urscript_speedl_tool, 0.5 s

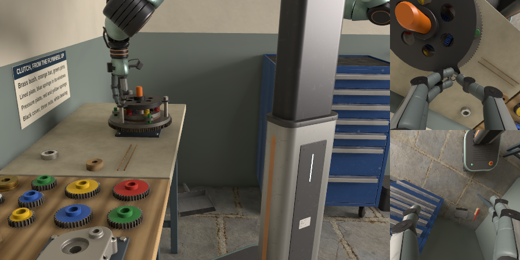R 420 227 1572, 0 100 0, -88 0 -48, 126, tips 0 -75 146, 12 74 147, -12 74 147. L -252 317 1234, -2 100 3, 48 3 -88, 4, tips 0 10 142, 12 -10 145, -12 -11 144. Base. Camera 455, 0 32 95, 100 -1 0

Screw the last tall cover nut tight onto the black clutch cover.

speedl(in_tool([0.001, 0.000, 0.000, 0.00, 0.00, 0.00]), a=5) # right
rq_move(0) # right
set_thumb([0.000, 0.000, 0.000]) # right
set_index([0.000, 0.000, 0.000]) # right
set_middle([0.000, 0.000, 0.000]) # right
speedl(in_tool([-0.006, -0.003, 0.000, 0.00, 0.06, 2.09]), a=5) # left
rq_move(255) # left
set_thumb([0.000, 0.003, 0.003]) # left
set_index([0.000, -0.002, 0.002]) # left
set_middle([0.000, -0.003, 0.001]) # left
set_base([0.000, 0.000, 0.000])
